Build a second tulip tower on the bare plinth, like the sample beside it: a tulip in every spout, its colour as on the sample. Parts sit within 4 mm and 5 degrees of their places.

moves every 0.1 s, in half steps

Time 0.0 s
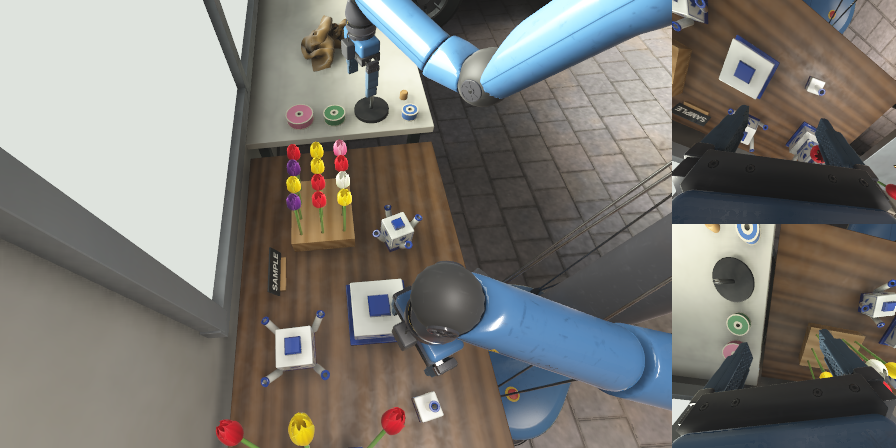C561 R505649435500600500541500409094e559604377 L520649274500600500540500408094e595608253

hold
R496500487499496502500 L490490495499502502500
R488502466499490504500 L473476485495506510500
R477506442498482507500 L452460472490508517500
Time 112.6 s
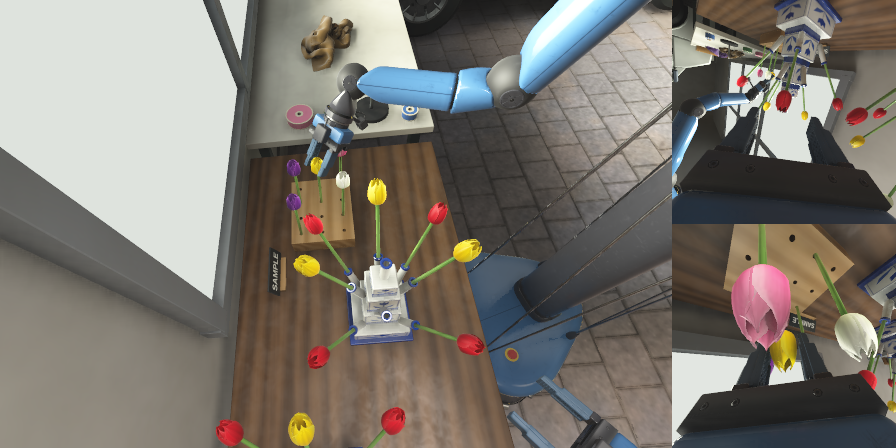C561 R473672383454580460568503427040e576614385 L563657252437515576423503436068e641620270

R501512502500500500497
hold
R500500500500500500497
hold
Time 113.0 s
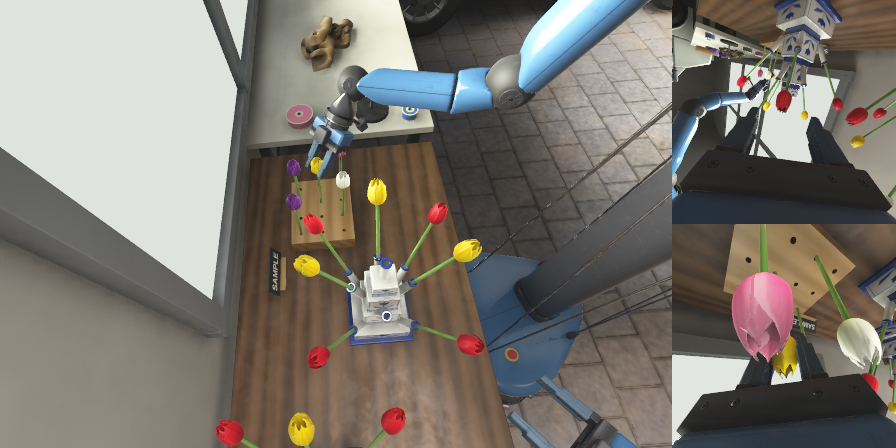C561 R473673383455580460569503427034e575614385 L563657252437515576423503436068e641620270

R500500500500500500497
hold
hold
hold
R500500500500500500497
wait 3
R500496500500500500497
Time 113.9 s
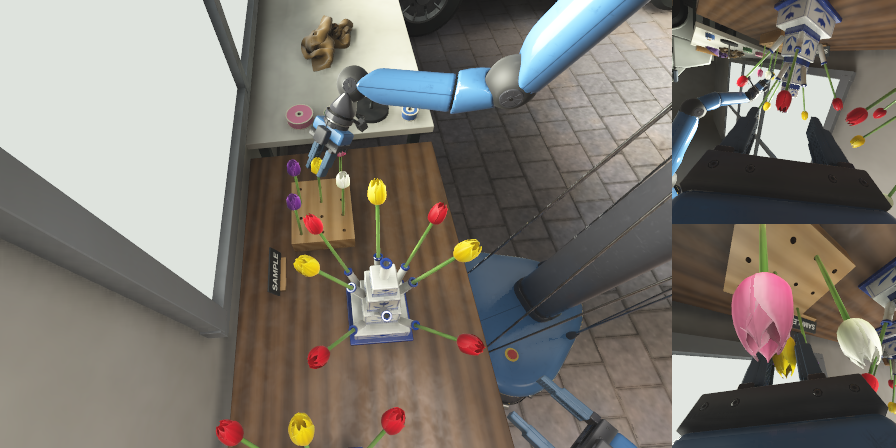C561 R473673383455580460569503427031e575614385 L563657252437515576423503436068e641620270

R500480500
R502460499
R502444499
R501438497
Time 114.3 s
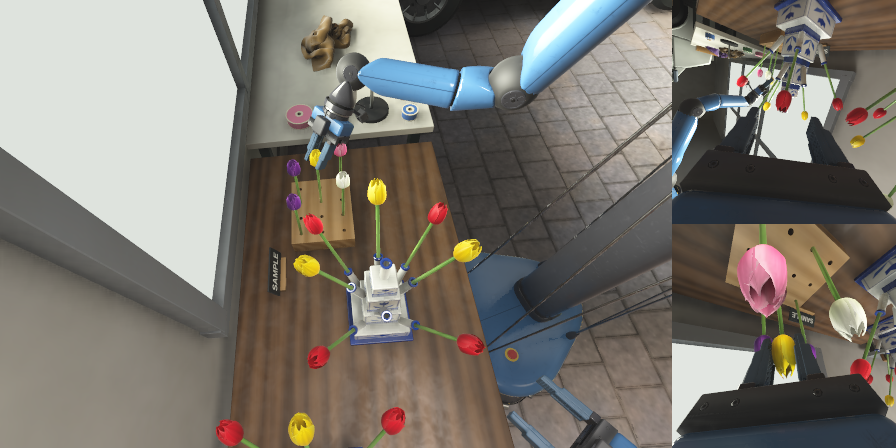C561 R473664383454580460568503427030e577614384 L563657252437515576423503436068e641620270

R504446488502502499500
R507458474
R513456450504502500500
R518450431506504500500
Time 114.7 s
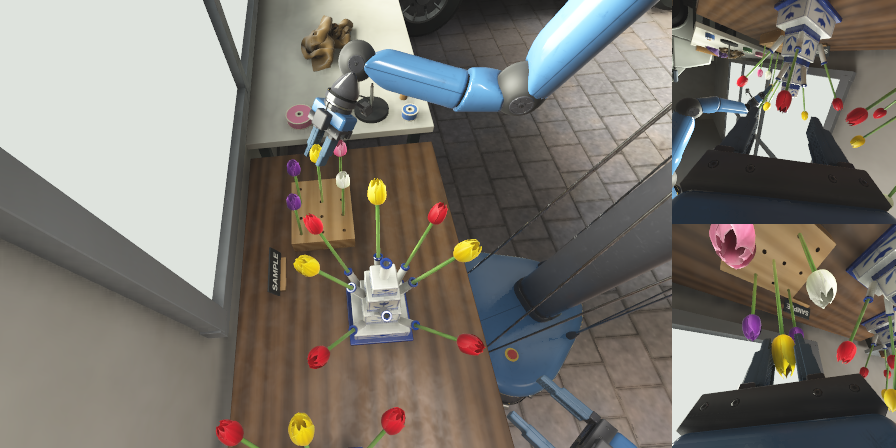C561 R475653375454581464567505426030e579616382 L563657252437515576423503436068e641620270

R521448417506506500497
R522448412509504501500
R521448410509504501500
R521448410506504500500
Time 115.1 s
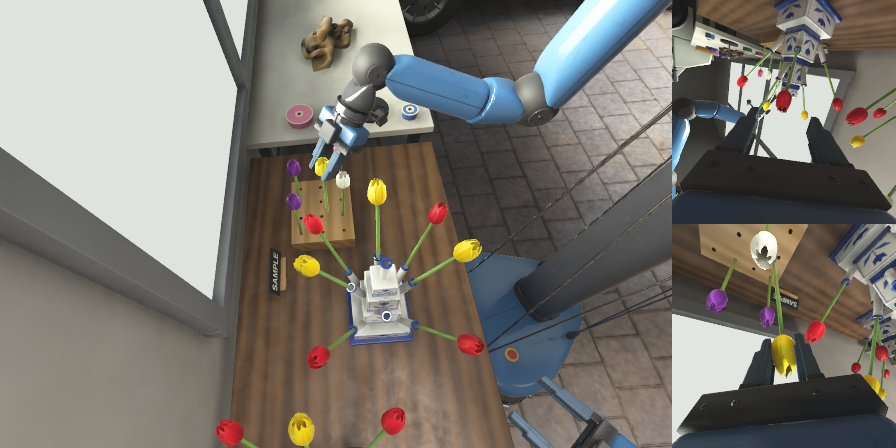C561 R480642356452583471564510424030e584617375 L563657252437515576423503436068e641620270

R522450412506504500500
R520450413509504501500
R519450411509504501500
R520450408507504502500
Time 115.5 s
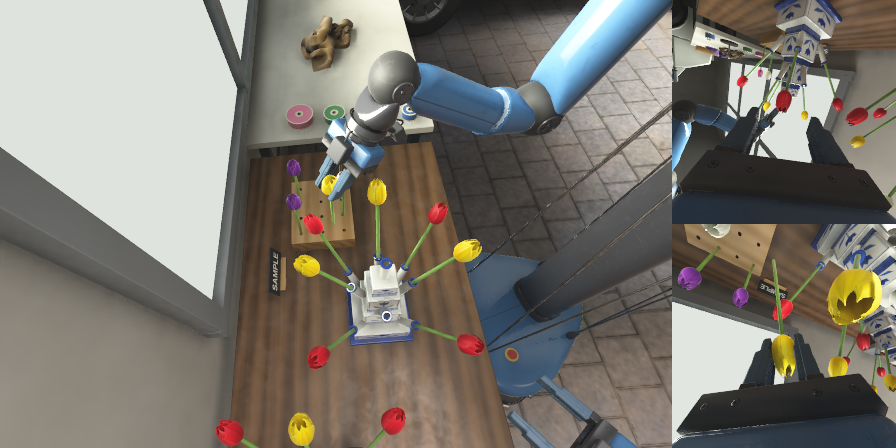C561 R485631337451584478561515422029e583617369 L563657252437515576423503436068e641620270

R520450408507504502500
R519450411509504501500
R518450409509504501500
R518452409507502502500
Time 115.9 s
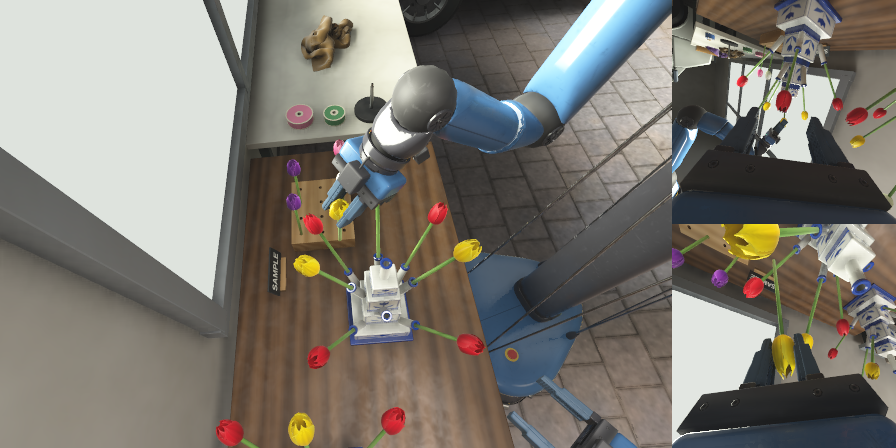C561 R490620316449585485558521422029e578614360 L563657252437515576423503436068e641620270

R518454409507502502500
R520456408510504503500
R521458406510502503500
R521460406509502501500
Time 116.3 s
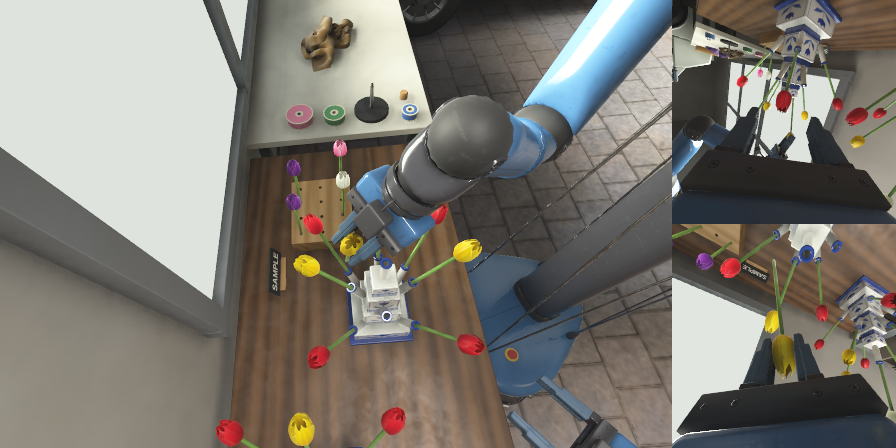C561 R494610296447585492556528422029e574608346 L563657252437515576423503436068e641620270

R524466403509502501500
R527474404509502501500
R535490407509502501500
R539508412508502499500
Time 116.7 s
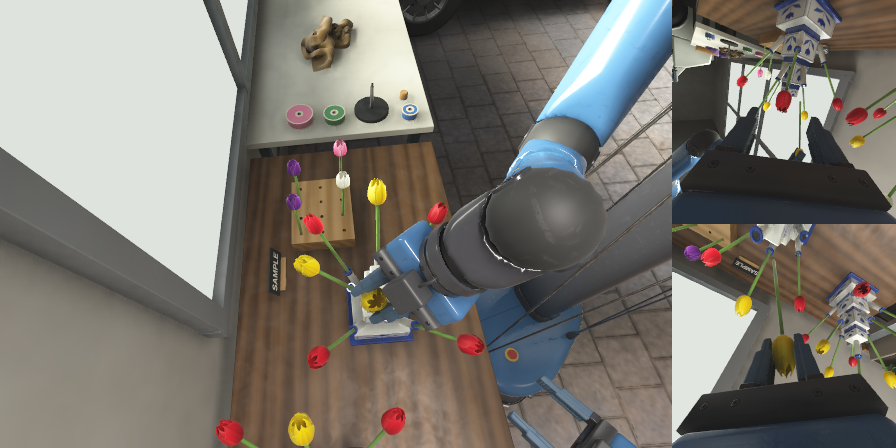C561 R501607275447585500554534423029e573600331 L563657252437515576423503436068e641620270

R545532427507502497500
R543550445505502496500
R533554470503500497500
R522546489501500497500
